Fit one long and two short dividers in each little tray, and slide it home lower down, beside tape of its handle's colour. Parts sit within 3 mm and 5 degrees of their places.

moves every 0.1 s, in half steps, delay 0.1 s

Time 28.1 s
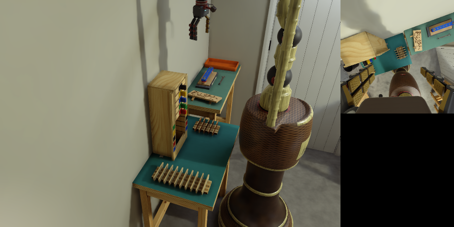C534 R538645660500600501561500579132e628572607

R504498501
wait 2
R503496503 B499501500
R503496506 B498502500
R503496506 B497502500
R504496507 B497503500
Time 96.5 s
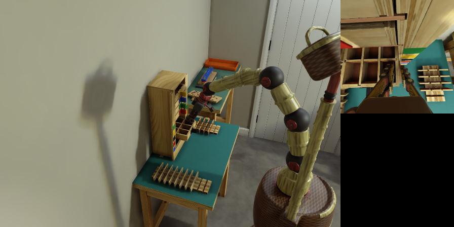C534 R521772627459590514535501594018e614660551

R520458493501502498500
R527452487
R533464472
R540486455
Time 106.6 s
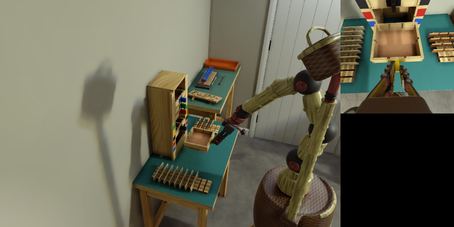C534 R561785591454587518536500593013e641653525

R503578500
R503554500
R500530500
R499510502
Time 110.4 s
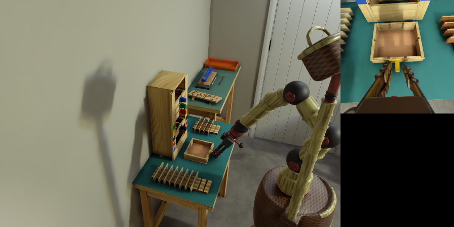C534 R560809591453587518536500593034e636668530

hold
R507488498
R512476497
R521462495
R526452495498502499484
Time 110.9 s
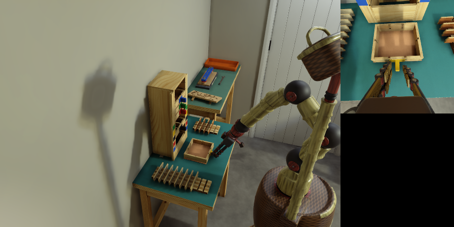C534 R561807591453586518536500593034e637666529

R522460511494512498500
R509478534491524496500
R502494551489530494500
R497498558489534494500
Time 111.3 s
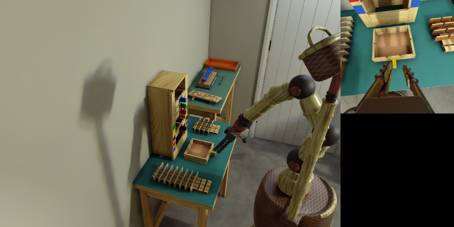C534 R566799593456588519545503589034e638659529

R498498556489536494500
R498498556489536494500
R498498556489534494500
R497496558489534494500
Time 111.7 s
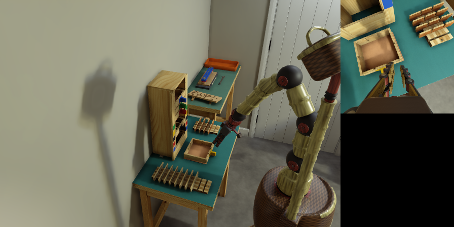C534 R565800606465591521566508574018e628654542

R496496556488536496500
R497498558488536496500
R498498556489536494500
R498498556489536494500
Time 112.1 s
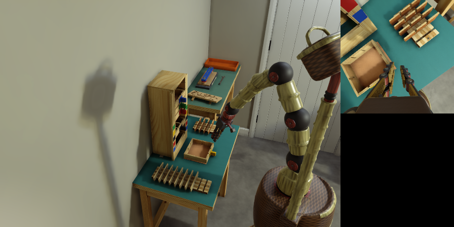C534 R564800619474595520584511554018e622654552

R498498556489536494500
R498496556491536496500
R497498555489536494500
R495498554489534494500
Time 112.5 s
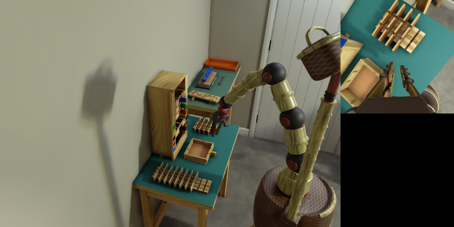C534 R563800631484597517595511528018e618659560

R497498555489534494500
R498498553489534494500
R497496555489534494500
R497498555489534494500
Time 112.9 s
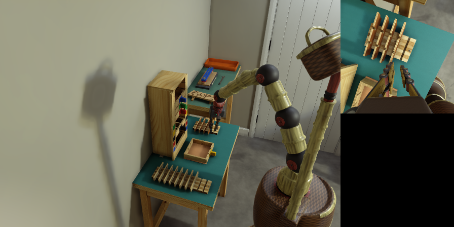C534 R562800644492599511600508502018e614666569

R497498555491536496500
R495498554491536496500
R497496545491530496500
R498498533492522497500
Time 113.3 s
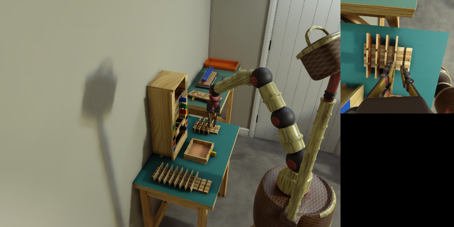C534 R561800656498600504597503474018e610675579

R499496519497512498500
R501496506
hold
R500496497502500501500
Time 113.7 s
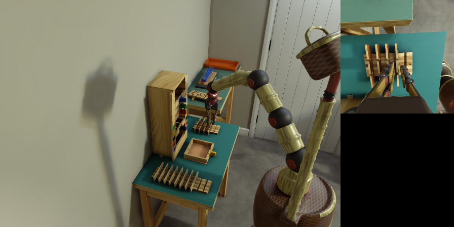C534 R561801662500600499593500464018e609680584

hold
R501502498
R501508498
R500516497
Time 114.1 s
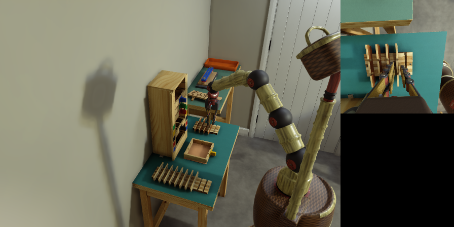C534 R561801662500600500593500464018e609680584

R500520497500500500481
R501520496
R500516497
R500508497
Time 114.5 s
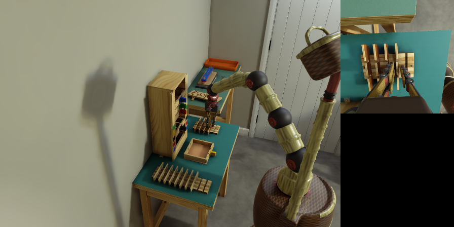C534 R561806661500600500593500464018e608682585

hold
hold
hold
hold
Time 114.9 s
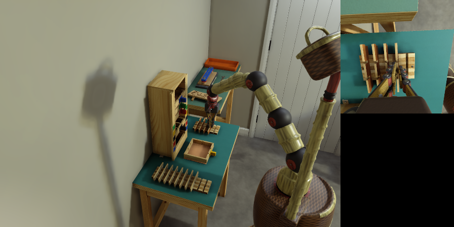C534 R561807661500600500593500464005e607682585

hold
hold
R501498496
hold
hold
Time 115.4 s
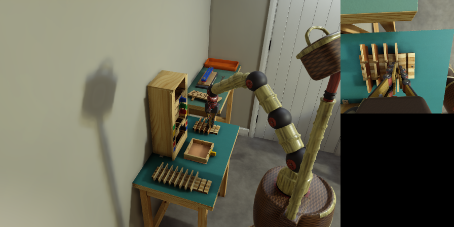C534 R561807661500600500593500464005e607682585

R500484497
R500470497
R501452496
R497446490
R489458472
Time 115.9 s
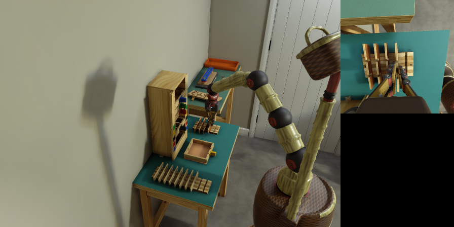C534 R561802661500600500593500464005e608680584

R480482450501500498500
R469494427
R462496410
R461498401503500500500
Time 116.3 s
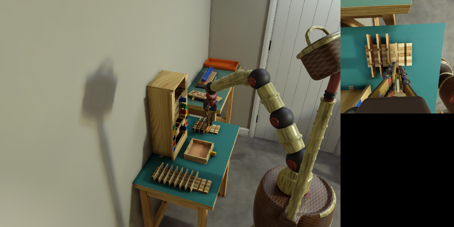C534 R556797651500600501593500464005e608674576

R461500401
R461498404503502500500
R461500404503502500500
R460500403501500498500
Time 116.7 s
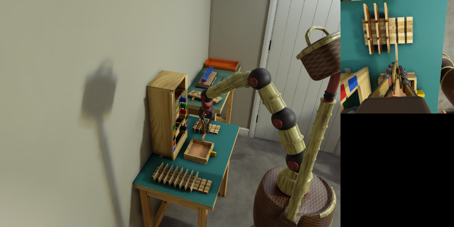C534 R548798630501600503593500463005e604668565

R461500404
R464500411
R468498422499500502500
R479498445
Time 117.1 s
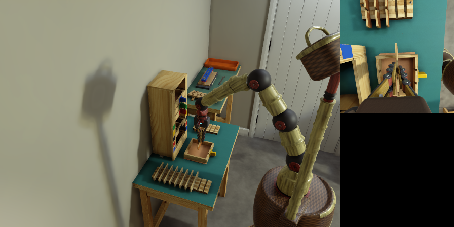C534 R539798609502600505593500463005e601664554

R488498466
hold
R502496497
R503496500
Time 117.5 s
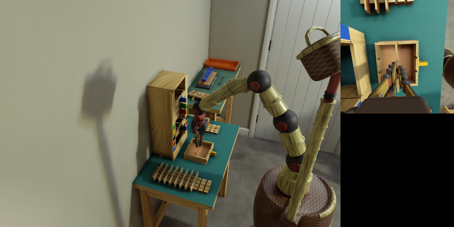C534 R535799601502600504593500463005e599663550

hold
hold
hold
R503498502
R505498504
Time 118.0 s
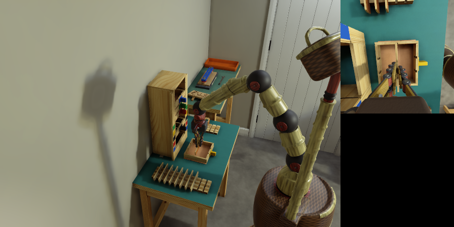C534 R535799601501600504593500463005e600663550

hold
hold
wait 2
R502500501
R503504502
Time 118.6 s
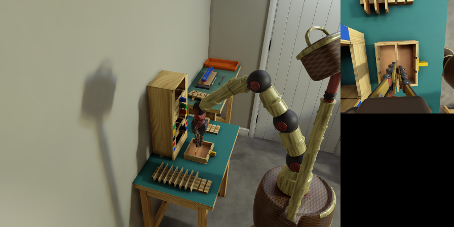C534 R535799601501600504593500463005e600663550

R504506501
R503506500
R503508500
R503508500
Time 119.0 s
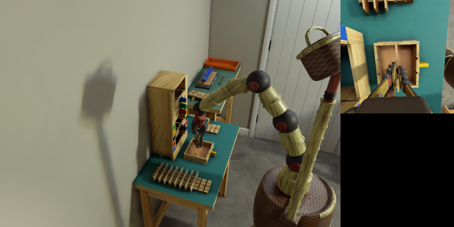C534 R535801601501600504593500463005e599664551

R503508500
R502506501
R502506501
R503508500
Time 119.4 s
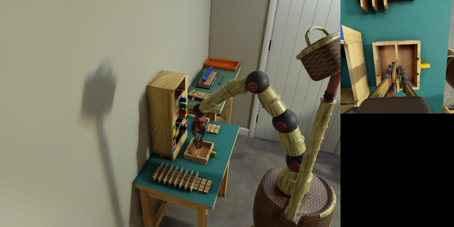C534 R535803601501600504593500463005e598665552

R502508497
R501506496
R501506498
R503508500499500502500
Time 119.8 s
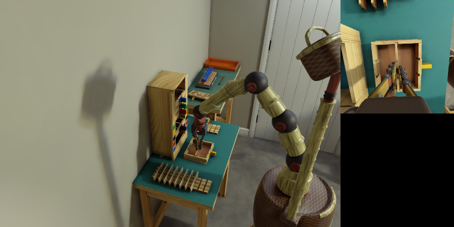C534 R535805601501600504593500463005e597666552

R503508502493500502500
R503508502492500504500
R503508502
R503506500
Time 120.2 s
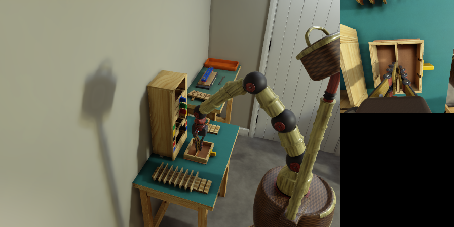C534 R535808601500600500593500463005e596667554

R503504500
hold
hold
R502498501500500500500
hold
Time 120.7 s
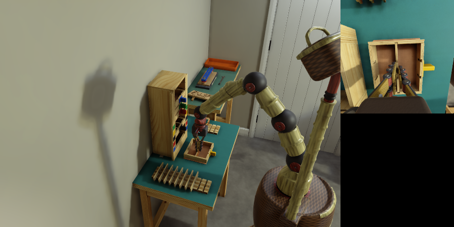C534 R535809601499600500593501463005e596668555

hold
hold
R503496500
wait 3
R502496501500500500513
hold
hold
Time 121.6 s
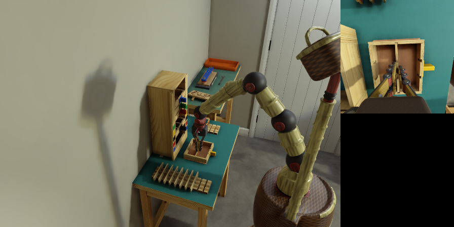C534 R535809601499600500593501463005e596668555

hold
hold
hold
R503496500
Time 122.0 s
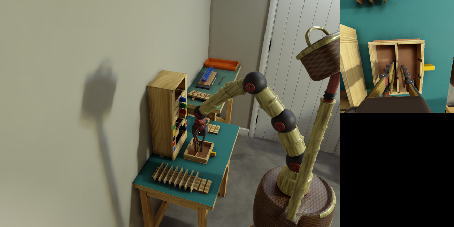C534 R535809601499600500593501463019e596668555

R503488500
R504478498
R502462494
R499456484
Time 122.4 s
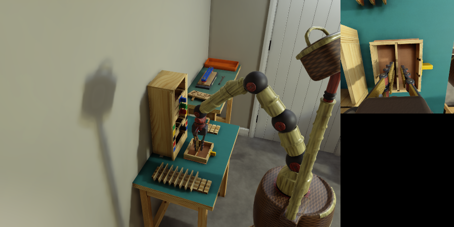C534 R535807601499600500593501463019e597667554

R496468462
R491486438
R486494418
R482496407
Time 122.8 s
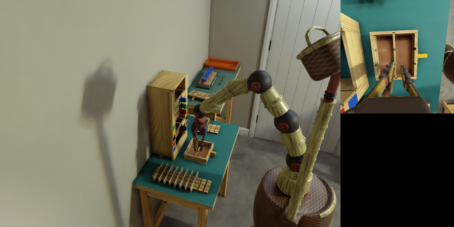C534 R533801591499600500593501463019e599663548

R483496403
R485496402498498499500
R484496404
R483498403
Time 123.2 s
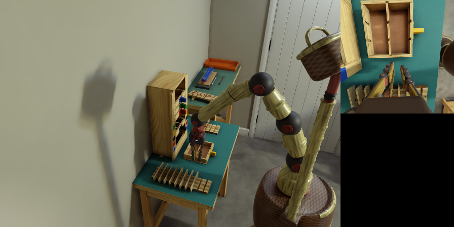C534 R529800569500600501593500464019e599660538

R483498403
R484496404
R484496404
R484496404
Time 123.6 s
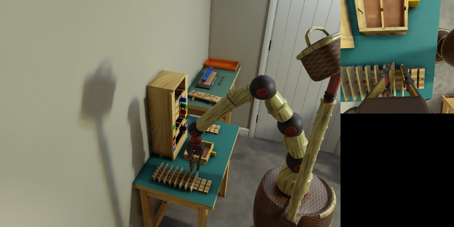C534 R525800548500600501593500464019e597659528

R485496412
R489496424
R492498447
R495498469
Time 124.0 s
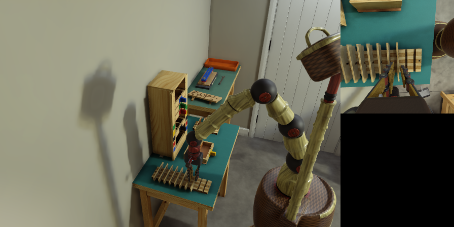C534 R521800529500600501593500464019e596659520

R500496487
R501496498
hold
hold
